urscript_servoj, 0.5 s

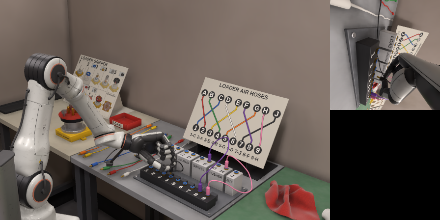R joints 18 12 134 -127 64 53, 460 -375 93, -33 -86 -40, 93 -36 0, 0, tips 23 52 155, 26 79 157, 9 65 88, -14 61 79, -32 60 71. Torso joints 467. Base. Camera -938 -658 890, 91 21 -36, 23 -97 2
servoj([0.3098, 0.2057, 2.3326, -2.2216, 1.1220, 0.9227])
rq_move(255)
set_thumb([0.023, 0.052, 0.155])
set_index([0.026, 0.079, 0.157])
set_middle([0.009, 0.065, 0.088])
set_ring([-0.014, 0.061, 0.079])
set_little([-0.032, 0.060, 0.071])
set_torso([0.467])
set_base([0.000, 0.000, 0.0000])

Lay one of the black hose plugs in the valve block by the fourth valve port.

servoj([0.3111, 0.2285, 2.3358, -2.2427, 1.1317, 0.9495])
set_thumb([0.027, 0.065, 0.148])
set_index([0.028, 0.066, 0.149])
set_middle([0.009, 0.064, 0.088])
set_ring([-0.015, 0.061, 0.079])
set_little([-0.031, 0.060, 0.072])
set_base([0.000, 0.000, 0.0001])
